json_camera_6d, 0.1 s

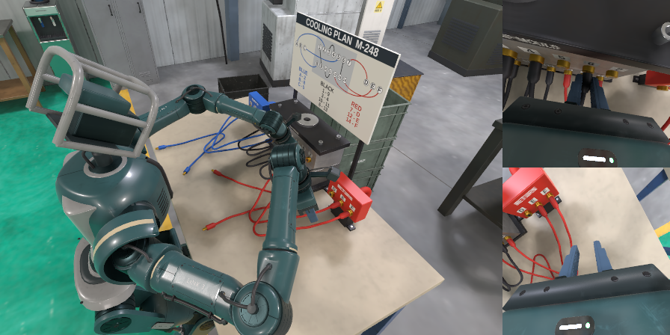R 159 118 737, 38 66 64, 10 66 -74, 28. L 172 -53 1062, 51 45 73, 42 62 -67, 16. Base. Camera 808, 1 -75 -67
{"right": {"position": [0.159, 0.118, 0.737], "rotation": [0.917, -0.353, -0.185, 0.103, 0.659, -0.745], "gripper": 0.028}, "left": {"position": [0.172, -0.053, 1.062], "rotation": [0.755, -0.645, -0.122, 0.418, 0.616, -0.667], "gripper": 0.016}, "base": [0.000, 0.000, 0.000]}

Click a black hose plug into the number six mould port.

{"right": {"position": [0.160, 0.119, 0.738], "rotation": [0.918, -0.351, -0.184, 0.103, 0.659, -0.745], "gripper": 0.028}, "left": {"position": [0.180, -0.055, 1.064], "rotation": [0.750, -0.649, -0.127, 0.418, 0.614, -0.670], "gripper": 0.000}, "base": [0.000, 0.000, 0.000]}
